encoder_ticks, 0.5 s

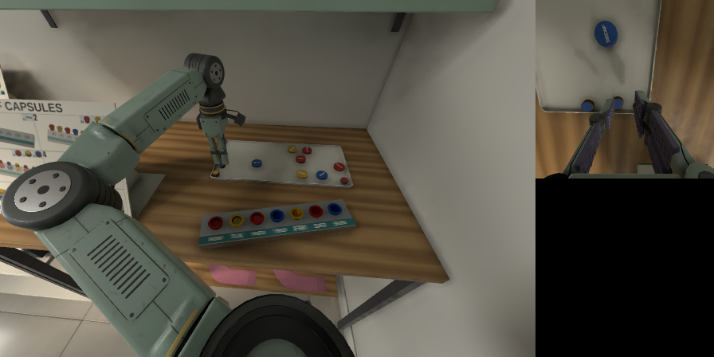R joints -69 104 77 89 76 103 64, 715 206 866, -1 -1 -100, -100 -5 1, 30. Torso joints 515. Base. Head 6 45. Camera 237 9 1247, 71 8 -70, 11 -99 0
1261,3227,2928,3061,2907,3218,2779,30,515,0,0,2048,2117,2554

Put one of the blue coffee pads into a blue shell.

1276,3219,2943,3031,2929,3207,2811,30,515,0,0,2048,2117,2554
